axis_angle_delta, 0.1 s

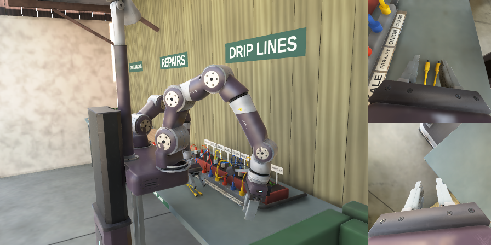R 205 -449 181, -12 19 -97, 52 85 10, 32. L 347 102 53, -4 -78 -62, -100 7 -2, 47. Base. Camera -368 -1096 636, 46 87 -17, 88 -48 -4

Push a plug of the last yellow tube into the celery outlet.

right position: -0.1 0.0 0.0
left position: 0.1 -0.2 -0.7; rotation: 0.69 0.73 0.01 0.1; gripper: 2.3
base: 0.0 0.0 0.0
